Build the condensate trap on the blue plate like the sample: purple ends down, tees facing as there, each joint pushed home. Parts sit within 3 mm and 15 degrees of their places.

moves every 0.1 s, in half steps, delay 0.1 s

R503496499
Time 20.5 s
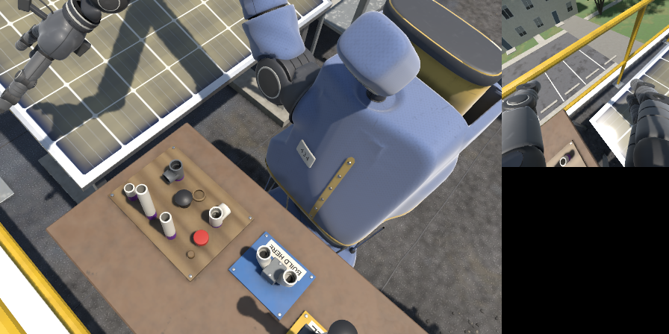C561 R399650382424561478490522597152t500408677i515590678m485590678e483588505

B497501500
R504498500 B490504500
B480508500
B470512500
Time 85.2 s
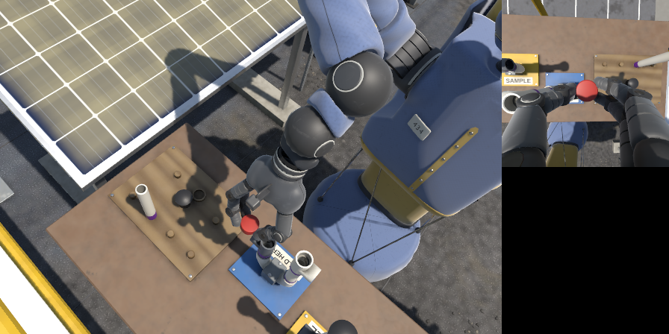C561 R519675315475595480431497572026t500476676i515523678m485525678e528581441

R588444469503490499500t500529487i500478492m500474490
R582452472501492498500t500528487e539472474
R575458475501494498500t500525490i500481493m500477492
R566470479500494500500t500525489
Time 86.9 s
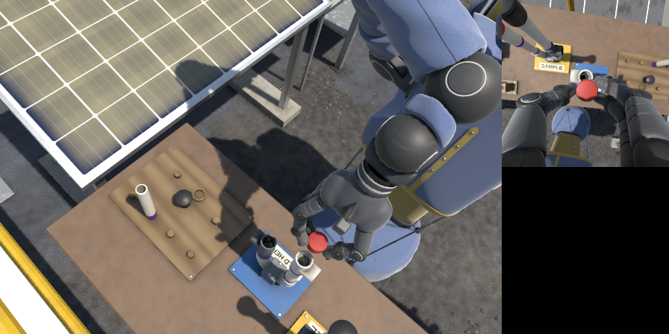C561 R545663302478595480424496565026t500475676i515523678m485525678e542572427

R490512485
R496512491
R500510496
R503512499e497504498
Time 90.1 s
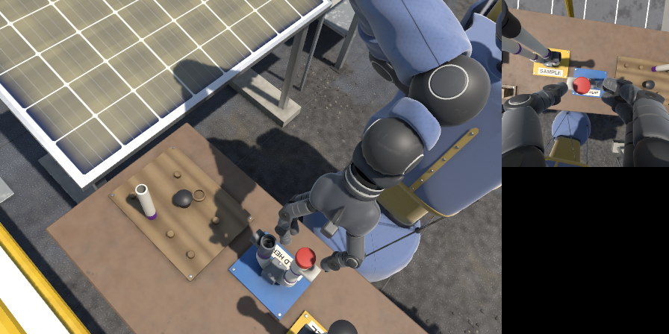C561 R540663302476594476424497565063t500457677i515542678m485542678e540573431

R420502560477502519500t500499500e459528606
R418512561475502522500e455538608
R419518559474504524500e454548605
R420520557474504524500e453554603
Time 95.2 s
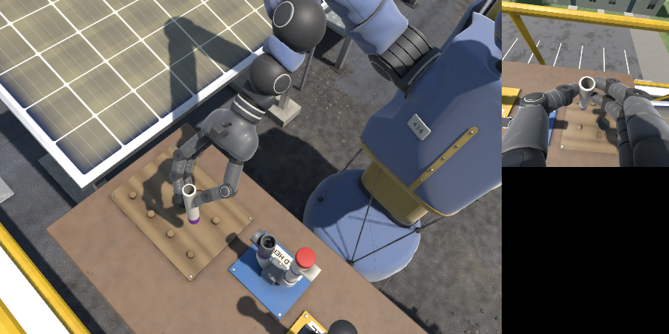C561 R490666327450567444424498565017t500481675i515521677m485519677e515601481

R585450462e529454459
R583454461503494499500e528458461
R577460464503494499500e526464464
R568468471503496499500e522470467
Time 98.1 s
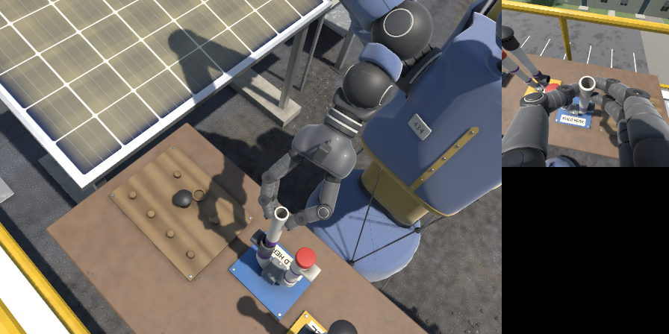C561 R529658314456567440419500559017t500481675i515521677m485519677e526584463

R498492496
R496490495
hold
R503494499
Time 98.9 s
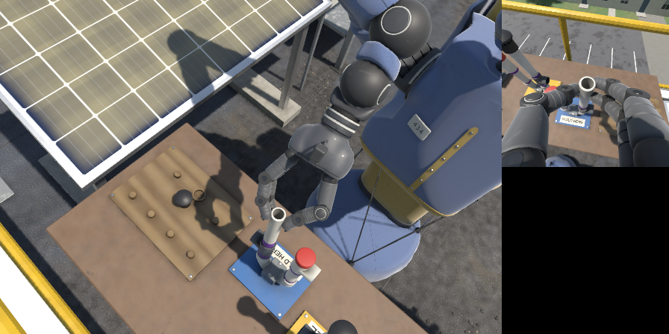C561 R528657313456567441419500559017t500481675i515521677m485519677e526584463

R508504502499500502500
R507510500499500502500
R504514500501500503500
R504518500
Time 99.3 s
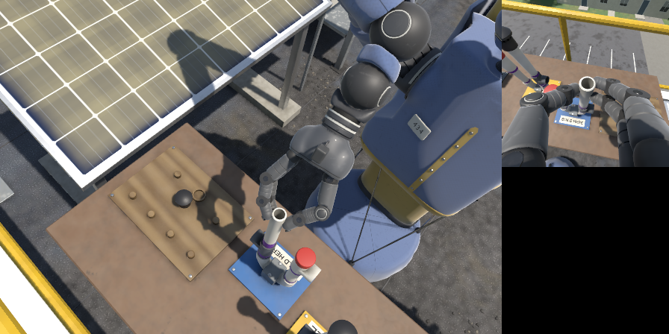C561 R528659314455566440419499559017t500481675i515521677m485519677e526584463

R504522500499500502500
R503526499e490508497
R503524499
R503530499
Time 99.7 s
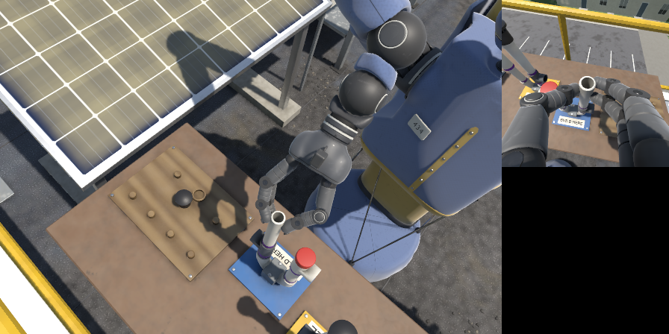C561 R529662314454565440419498559017t500481675i515521677m485519677e525585462

R501530498
hold
hold
R499510497
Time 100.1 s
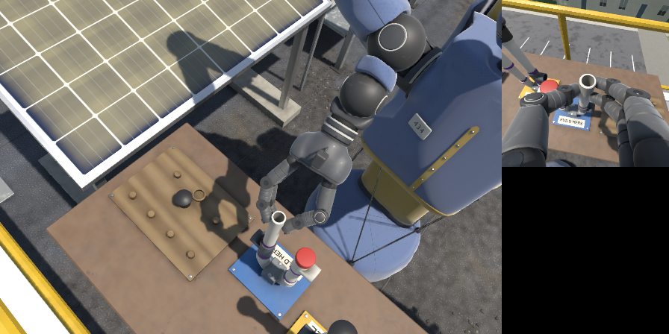C561 R529663314454565439419498559015t500482674i515521677m485518676e525585461

R499500497
R499494497
R501492498
hold
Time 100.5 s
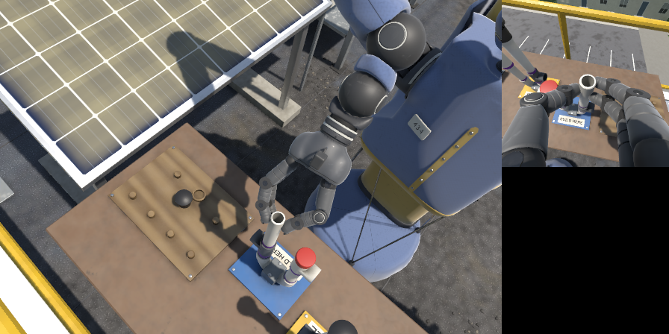C561 R529663314455566440419498559015t500482675i515521678m485518676e525585461

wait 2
Rt500516493i500486495m500487495
R501496498t500499500i500499500m500499500
Rt500499500i500501500m500502500
R503494499t500498500i500503500m500503500
R505488503t500498500i500504500m500504500
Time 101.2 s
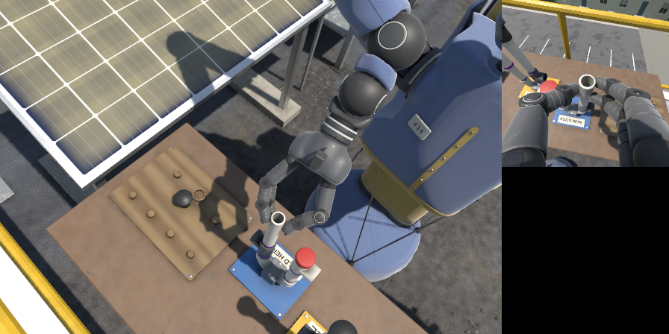C561 R528663314455566440419498559019t500479675i515522678m485518677e525585461

R508478507t500492500i500508499m500510500
R513464513t500480501i500515500m500519501
R516458521t500474501i500522500m500525501e516492532
R507462539t500478501i500520500m500522501e512500551
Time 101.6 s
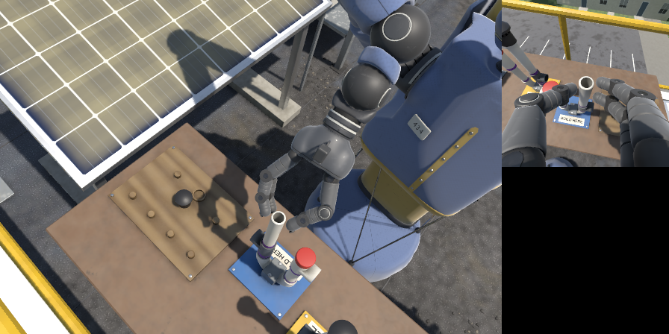C561 R529659315455566440419498559036t500471676i515530678m485528677e526584464

R494476554i500513500e498516566
R473508561500502500500e480538569
R458542563500502500500e467556568
R451558559500502500500e461564565
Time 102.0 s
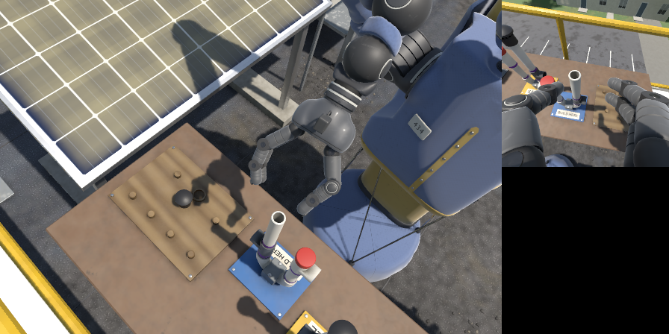C561 R527655326454566440420498560077t500449676i515549678m485549678e527587477

R449562556501504498500e463564562
R450564554505504496500e467564555
R451564552509504493500e469564549
R449564551513504489500e473558542
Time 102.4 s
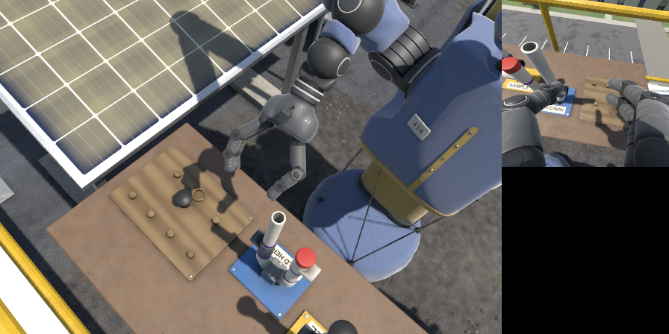C561 R516669339454567442421499561078t500449676i515549678m485550678e519600490

R447564550520504486500e476550532
R448562548525504482500e481540521
R450562545527504479500e483530509
R451556536528502477500e483520493
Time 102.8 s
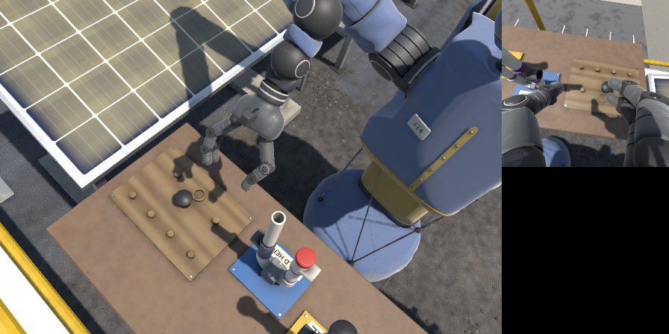C561 R504684351461579452422500563078t500449676i515549678m485550678e514610496

R453556528528502477500
R452558518527504479500
R453558509528504480500
R453556498526502480500e479496429
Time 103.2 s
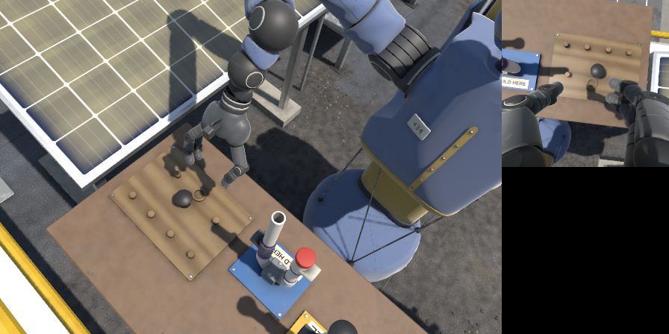C561 R493698358476592470423501564078t500449676i515549678m485550678e510613491

R458552489522502483500
R465546481517502487500
R471538478513500489500
R479526481510500494500
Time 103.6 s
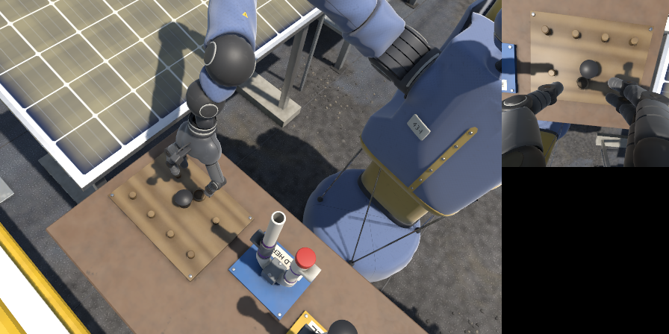C561 R483710356489598486424501565078t500449676i515549678m485550678e506613476

R489516484506500497500
R496506491
hold
hold
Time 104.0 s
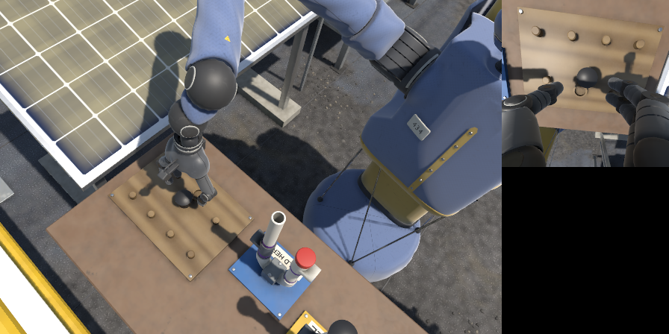C561 R480715353494599492424501565078t500449676i515549678m485550678e504613467

hold
R500514496t500504500i500496500m500496500
R497532494502502501500t500512500i500488500m500488500
R495544492t500512500i500488500m500488500
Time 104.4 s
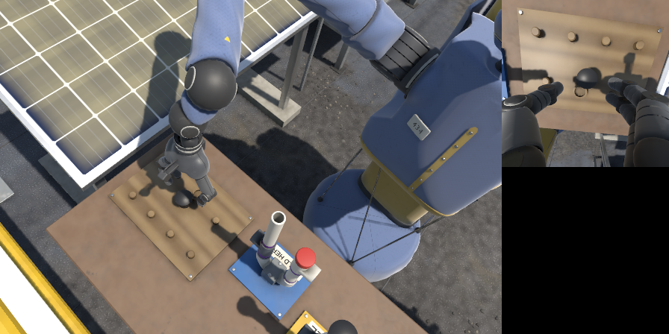C561 R479717353493599491424500565077t500449676i515549678m485549678e503614467

R494544490t500512500i500488500m500488500e486520485
R493536491t500512500i500488500m500488500e488516488
R497526494t500512500i500488500m500488500
R501514498t500512500i500488500m500488500
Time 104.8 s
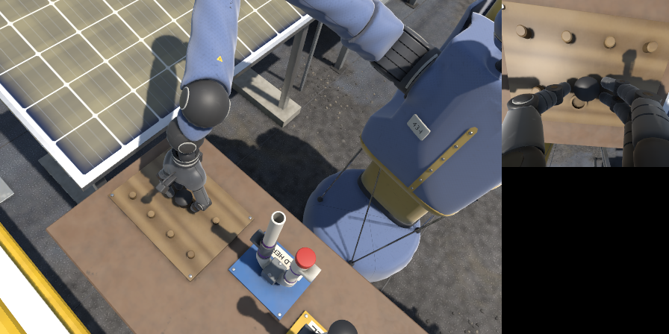C561 R477726351493599493425500566049t500464677i515535678m485535678e501617463

Rt500512500i500488500m500488500
Rt500511500i500488500m500488500
Rt500508497i500494498m500494498
Rt500521490i500485493m500484493
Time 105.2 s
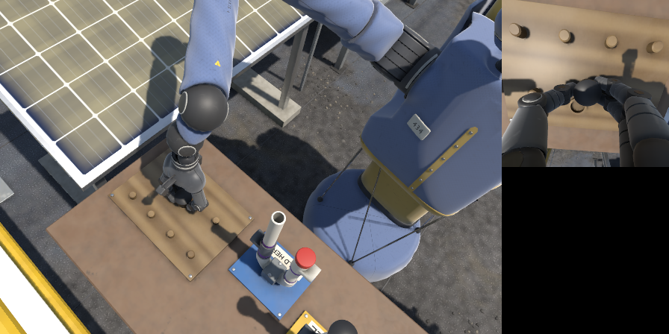C561 R477728351493599492425500566026t500476677i515523679m485524679e500618463

Rt500533482i500476488m500474488
Ri500475489m500473488
R503496499t500533483i500473489m500471488
hold
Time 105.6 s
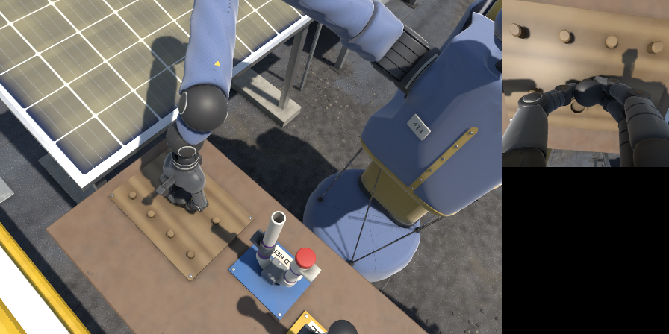C561 R477728351493599492425500566022t500478675i515522677m485523678e500618463

hold
R503482499t500532484
R503468499
R503452499
R502440501
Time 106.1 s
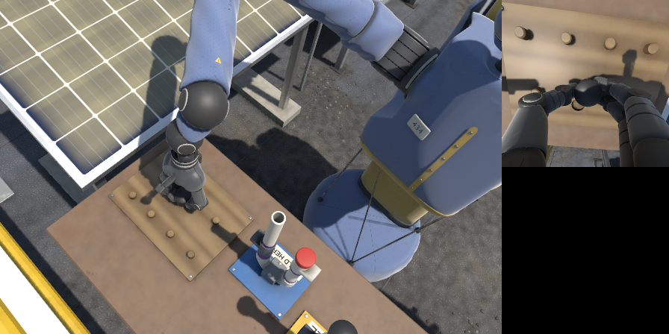C561 R477725351493599492425500566022t500479675i515522677m485523678e501617463

R503424502e521468501
R503410499502498501500e524460498
R505400499e526458492
R510396494503498499500e540438487
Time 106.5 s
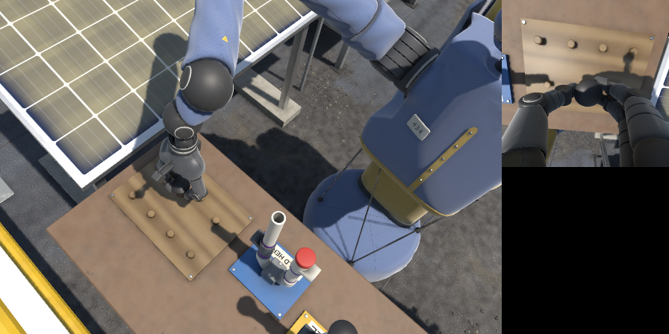C561 R477710351492599492424499565022t500479675i515522677m485523678e505610464

R515394490503496499500e553424480
R525394485e554428476
R537400477502498501500e559426470
R547408472502498501500e560430466
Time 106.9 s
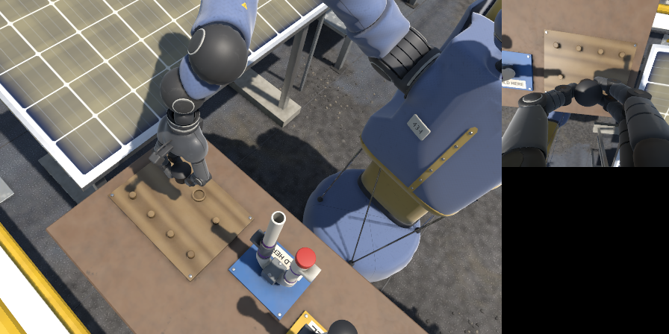C561 R480687349493599493423499564022t500479675i515522677m485523678e516595461

R555414465502496501500
R563424460503496499500
R571434454e551452453
R577440453503498499500e564444454
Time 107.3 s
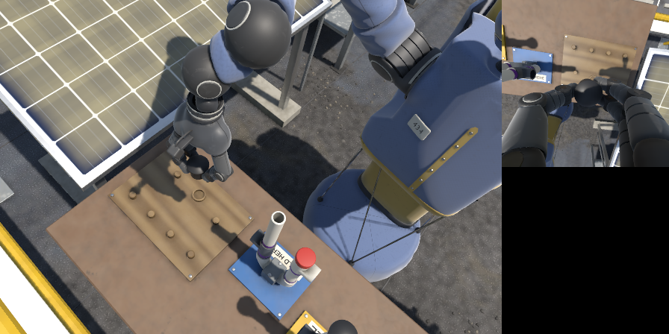C561 R491668342493600494422498562022t500479675i515522677m485523678e528581454

R582442451502496501500e556454456
R581446450502496501500
R578450451
R578450451501498498500
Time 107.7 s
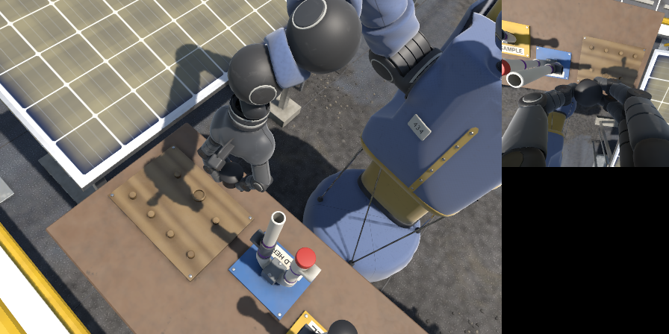C561 R508656331492600496420496560022t500479675i515522677m485523678e541571444

R573454455e548472459
R568462459500498500500e561466464
R560474466e548474470
R549484473500498500500
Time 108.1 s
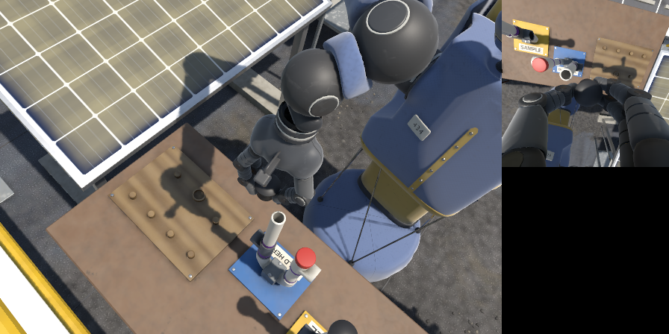C561 R525646320492600496419496559022t500479675i515522677m485523678e556562434

R529498482
R515508490
R509506496
R505500499
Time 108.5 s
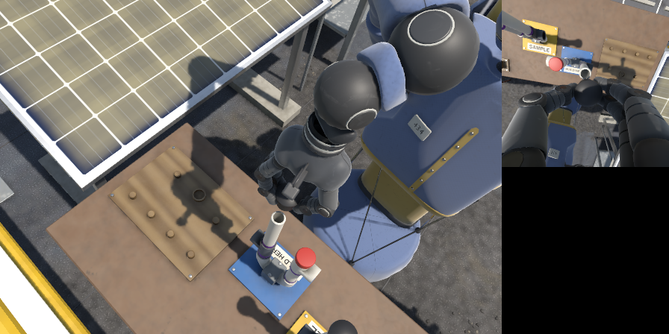C561 R530646316492600496419496559022t500479675i515522677m485523678e556562432

hold
hold
R498504492502500501500
R493510484
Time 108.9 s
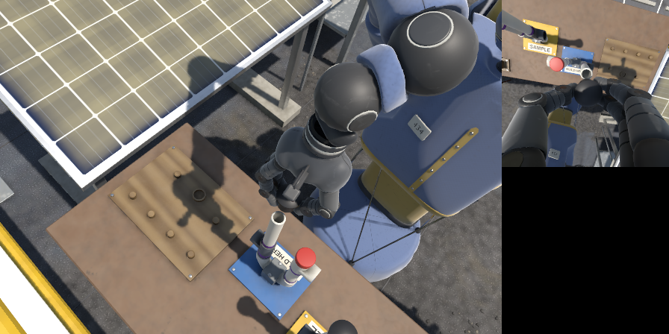C561 R530647316493600496419496558022t500479675i515522677m485523678e556562432

R493514480502500501500
R494514483502500501500
R497512489
R500510493501500503500
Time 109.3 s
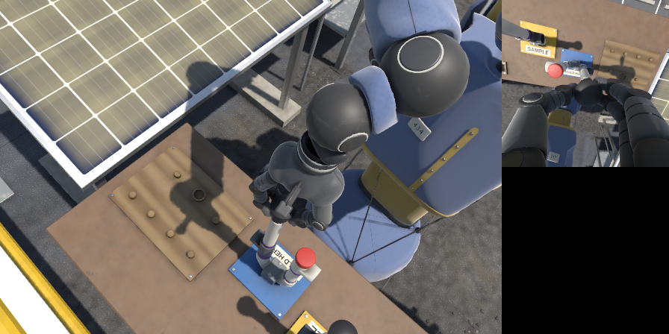C561 R528651312492600498419495559022t500479675i515522677m485523678e555564426

R501510498
R503512499
R503516499m500471487
R503520499
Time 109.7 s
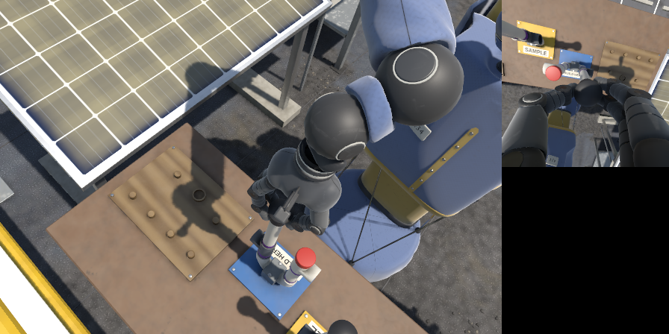C561 R528653312491600498419494558022t500479675i515522677m485523678e554564426

R503522499
R504524500
R504524500
R503532499t500532483m500473489
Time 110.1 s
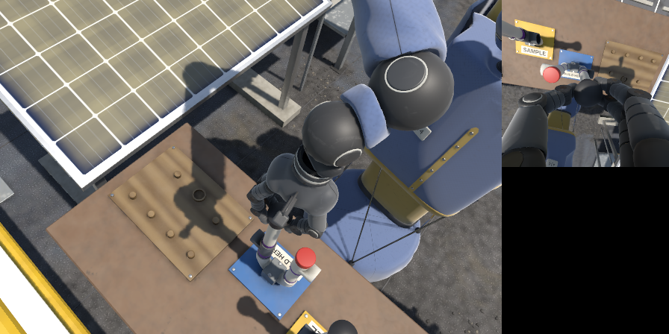C561 R528657312491600498419494558021t500479675i515522677m485523677e551566426

R501534498
hold
hold
R500516500
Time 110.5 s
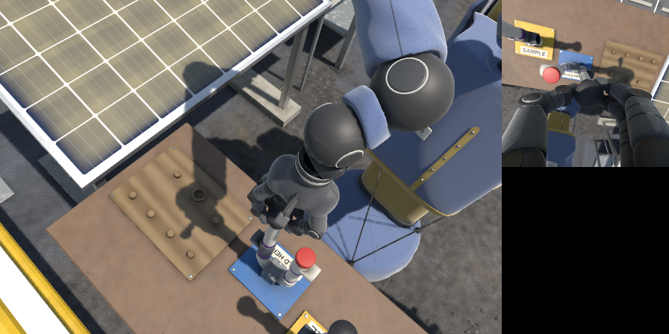C561 R528658312490599497419494559021t500480674i515523677m485524677e551566425

R500502500
R502498501
R504494500
hold
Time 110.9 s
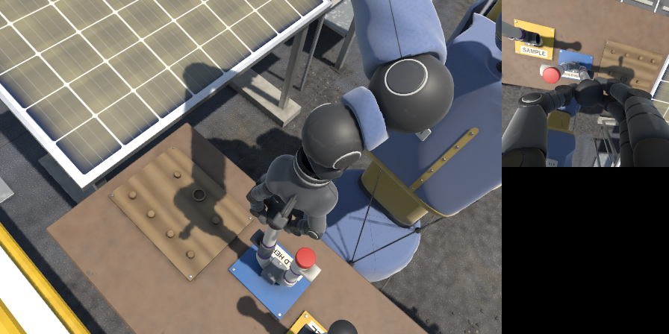C561 R528657312491600498419494558021t500479674i515523677m485524677e551566425

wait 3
Rt500524489i500479492m500478492
R503498499t500509497i500493498m500492498
Rt500499500i500501500m500501500
Rt500498500i500502500m500502500
Rt500498500i500503500m500503500
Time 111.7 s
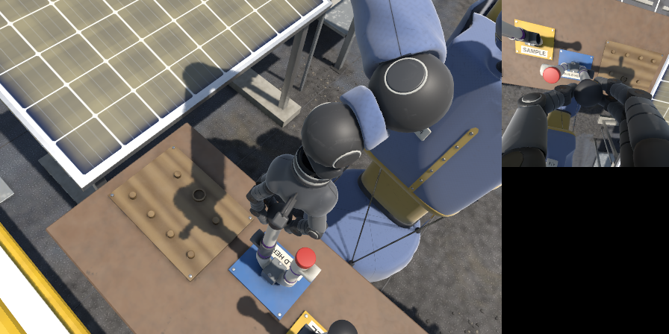C561 R528657312491600498419494558024t500478675i515524678m485525678e551566425

Rt500497500i500504500m500504500
Rt500486501i500514500m500513500
R504496500t500475501i500521500m500521500
R503486502t500474501i500524500m500523500
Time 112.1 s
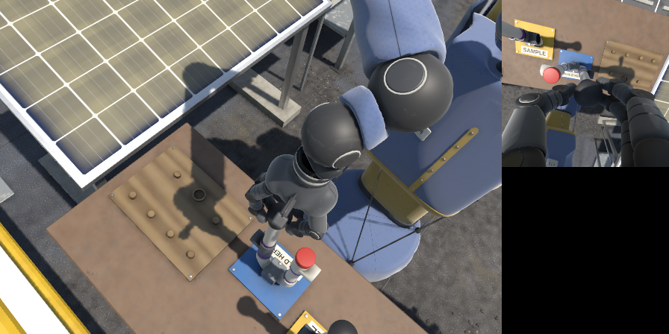C561 R528657312491600498419494558035t500473675i515529678m485530678e551566425

R505474503m500516500
R508460502i500509500m500508500
R508448502499500502500t500497500
R507434504492500505500
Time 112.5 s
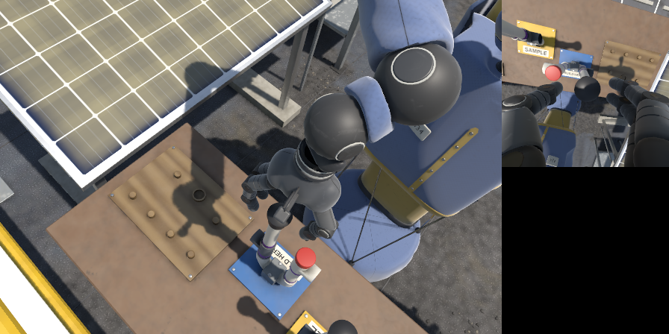C561 R528652312491600498419494558082t500448676i515552678m485552678e554564426

R507420509486500508500
R507406511478498513500e519482567
R512400514474498517500e515484585
R519406523471498518500e504492600
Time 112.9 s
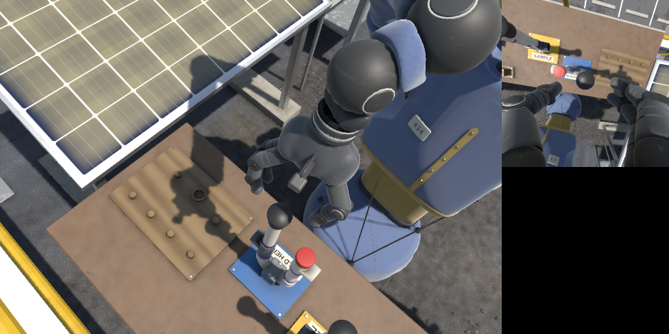C561 R529635313485598488419495559083t500447676i515552678m485552678e559560436

R526424531468498518500e493504614
R535470546468498518500
R543520558469498517500
R542552555472498516500e420564608
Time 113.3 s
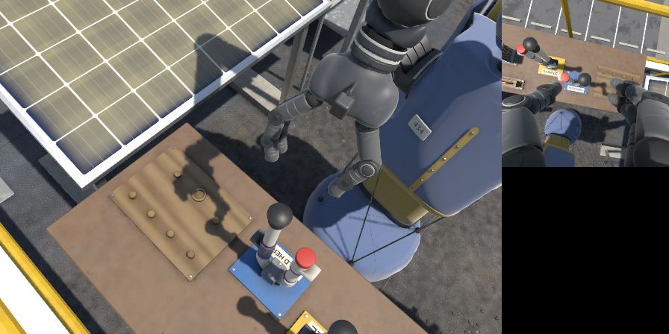C561 R534621320472590466419497558083t500447676i515552678m485552678e559560460

R536564545476498514500e396580573
R526562534481498509500e416570552
R523552528487498506500e441554537
R523538523491500504500e448546521
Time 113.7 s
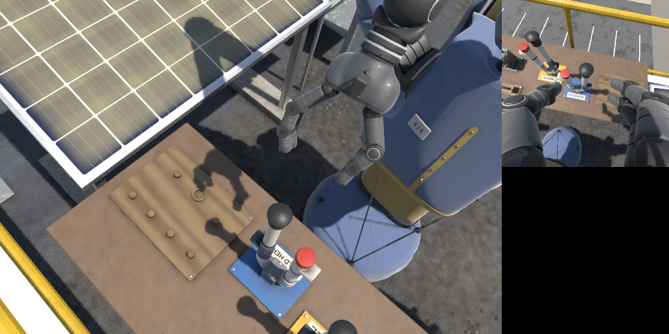C561 R540633330464578449418500558083t500447676i515552678m485552678e542574478

R517526515494500503500e462534513
R508514507
hold
hold
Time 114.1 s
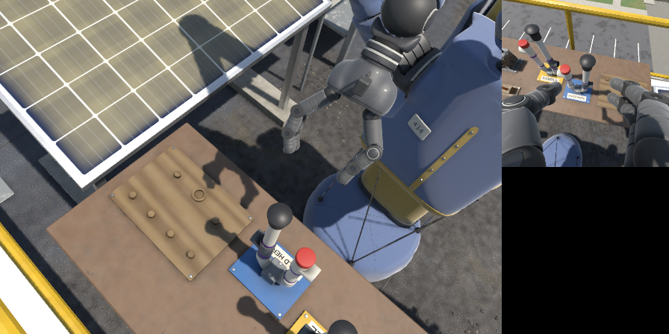C561 R543640334462574445418500558083t500447676i515552678m485552678e535580481

hold
hold
R504498500
hold
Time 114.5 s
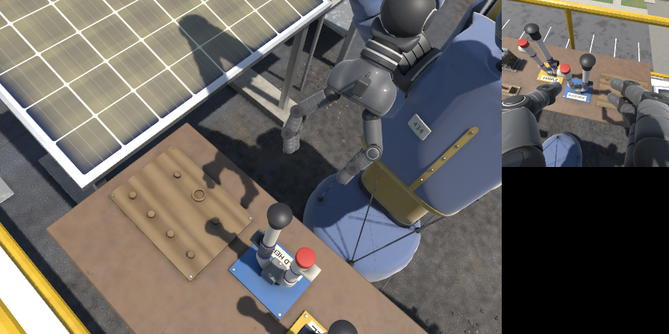C561 R543640334462574445418500557083t500447676i515552678m485552678e535580481

hold
R503498499
hold
hold
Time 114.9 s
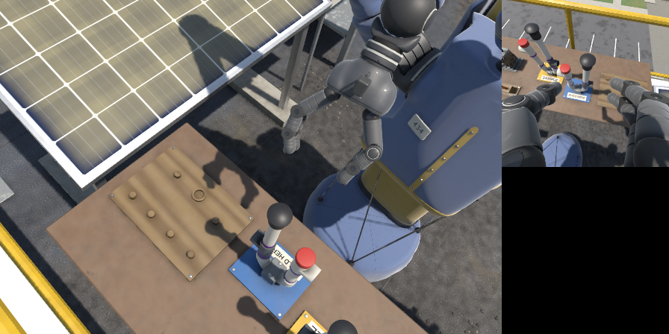C561 R543640334462574445418500557083t500447676i515552678m485552678e535580481

hold
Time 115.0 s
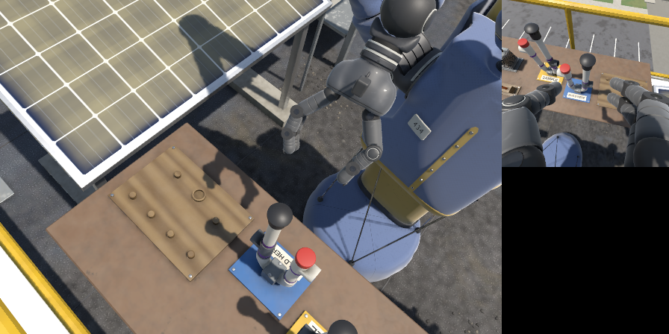C561 R543640334462574445418500557083t500447676i515552678m485552678e535580481

hold
hold
hold
hold
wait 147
done
